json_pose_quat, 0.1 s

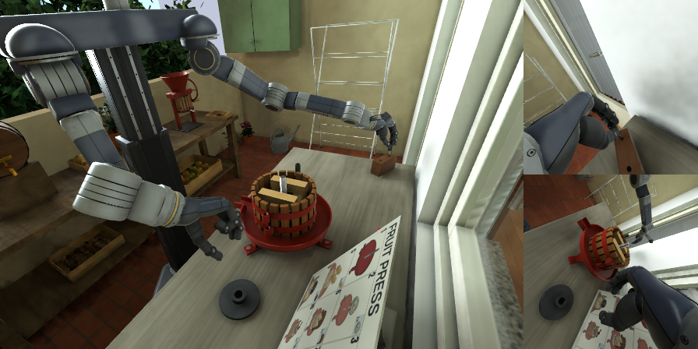R 534 -144 193, 41 12 -91, -21 98 4, 39, tips 15 20 124, 24 74 125, 7 74 125, -10 40 66, -21 39 59. L 605 641 118, 34 23 -91, -19 -93 -30, 7, tips 15 -35 124, 23 -54 125, 6 -59 125, -10 -41 61, -21 -39 55. Base. Camera 841 -332 563, -60 60 -53, 74 66 -8
{"right": {"position": [0.534, -0.144, 0.193], "rotation": [0.213, -0.099, 0.971, 0.042], "gripper": 0.039, "thumb": [0.015, 0.020, 0.124], "index": [0.024, 0.074, 0.125], "middle": [0.007, 0.074, 0.125], "ring": [-0.010, 0.040, 0.066], "little": [-0.021, 0.039, 0.059]}, "left": {"position": [0.605, 0.641, 0.118], "rotation": [0.137, -0.970, 0.120, -0.158], "gripper": 0.007, "thumb": [0.015, -0.035, 0.124], "index": [0.023, -0.054, 0.125], "middle": [0.006, -0.059, 0.125], "ring": [-0.010, -0.041, 0.061], "little": [-0.021, -0.039, 0.055]}, "base": [0.000, 0.000, 0.000]}

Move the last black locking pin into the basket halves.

{"right": {"thumb": [0.015, 0.019, 0.124], "middle": [0.006, 0.074, 0.125], "little": [-0.021, 0.039, 0.060]}, "left": {"rotation": [0.138, -0.970, 0.120, -0.158], "gripper": 0.000, "thumb": [0.017, -0.051, 0.118], "index": [0.021, -0.045, 0.122], "middle": [0.005, -0.050, 0.121], "ring": [-0.010, -0.041, 0.059], "little": [-0.020, -0.039, 0.055]}}
